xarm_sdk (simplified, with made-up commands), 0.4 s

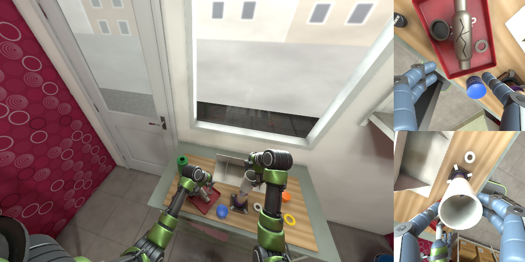R 519 -236 341, -1 -2 -100, -93 -37 1, 56, tips 0 -37 145, 12 36 147, -12 37 146. L 519 -3 164, 0 0 -100, 47 -88 0, 75, tips 0 47 146, 12 -45 147, -12 -45 147. Base. Camera 118 6 982, 75 6 -66, 8 -100 0
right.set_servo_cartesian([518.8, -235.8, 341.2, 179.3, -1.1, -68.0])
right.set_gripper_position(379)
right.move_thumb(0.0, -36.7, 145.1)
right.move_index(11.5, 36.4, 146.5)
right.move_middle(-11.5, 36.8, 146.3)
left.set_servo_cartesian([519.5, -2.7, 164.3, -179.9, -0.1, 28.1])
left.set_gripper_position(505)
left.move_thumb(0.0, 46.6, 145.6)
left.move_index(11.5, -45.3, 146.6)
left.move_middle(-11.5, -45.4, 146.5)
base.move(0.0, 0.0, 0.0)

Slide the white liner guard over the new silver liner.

right.set_servo_cartesian([518.2, -235.8, 301.2, 179.2, -1.1, -68.0])
right.set_gripper_position(279)
right.move_thumb(0.0, -23.6, 143.2)
right.move_index(11.5, 24.9, 144.7)
right.move_middle(-11.5, 25.3, 144.5)
left.set_servo_cartesian([519.3, -2.7, 164.4, -179.9, -0.1, 28.1])
left.set_gripper_position(510)
left.move_thumb(0.0, 47.5, 145.6)
left.move_index(11.5, -45.7, 146.6)
left.move_middle(-11.5, -45.8, 146.5)
base.move(-0.1, 0.0, 0.0)
